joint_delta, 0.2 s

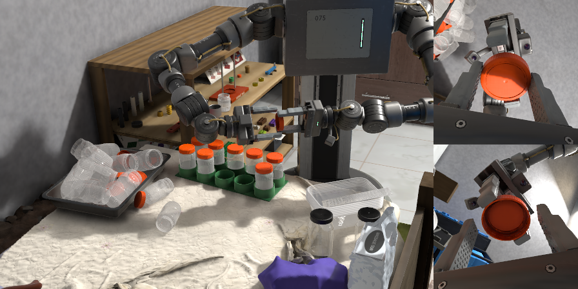R joints 58 62 -77 97 -22 64 94, 455 -224 267, -18 98 0, -71 -13 69, 72. L joints 57 12 -90 102 5 -9 166, 452 -208 268, 18 -98 0, 32 5 95, 54. Torso joints 496. Base. Camera 1943 -280 923, -90 -7 -44, -6 100 -5

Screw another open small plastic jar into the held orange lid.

R505505496488493516492500 L494541504540497502495490 B500500500
